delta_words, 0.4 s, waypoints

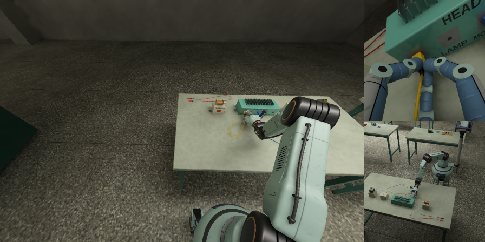R 494 690 617, 3 39 92, 47 81 -36, 5, tips 0 -11 146, 6 3 144, -9 10 146. Base. Camera 736, 0 78 62, 100 0 0

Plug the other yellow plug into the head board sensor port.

R right 1 up 4 near 2 open 23t500489501i512507503m488502501
